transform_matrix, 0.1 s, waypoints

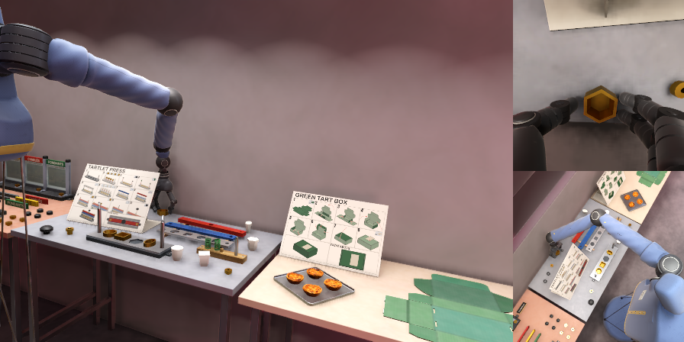R 915 -288 831, 5 -1 -100, 19 98 0, 64, tips 0 -44 176, 15 42 178, -15 43 178. Base. Camera -900 -1172 1419, 96 20 -17, 22 -97 7
matrix: -0.981 0.185 0.050 0.915 0.185 0.983 -0.010 -0.288 -0.051 -0.001 -0.999 0.831; gripper: 0.064; thumb: 0.000 -0.044 0.176; index: 0.015 0.042 0.178; middle: -0.015 0.043 0.178
base: 0.000 0.000 0.000

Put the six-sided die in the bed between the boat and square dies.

matrix: -0.981 0.188 0.051 0.916 0.188 0.982 -0.011 -0.288 -0.052 -0.001 -0.999 0.832; gripper: 0.058; thumb: 0.000 -0.039 0.176; index: 0.015 0.037 0.178; middle: -0.015 0.038 0.178
